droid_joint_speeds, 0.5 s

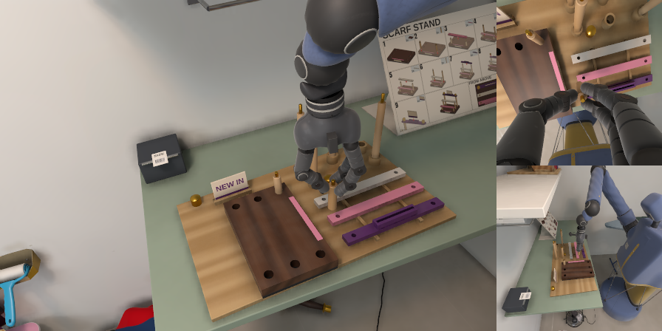R joints 141 17 -112 122 -66 36 -70, 565 6 147, 6 -9 -99, -14 -99 9, 4, tips 0 -14 176, 15 11 177, -15 14 178. Torso joints 421. Base. Camera 90 203 607, 78 -7 -62, -19 -97 -12

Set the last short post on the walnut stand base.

[-0.11, -0.04, 0.28, 0.23, 0.07, -0.11, 0.52, 1.00, 0.000, 0.000, 0.000, 0.000, 0.000, 0.000, 0.000, 0.000, 0.000, 0.001, 0.000, 0.000, 0.000]
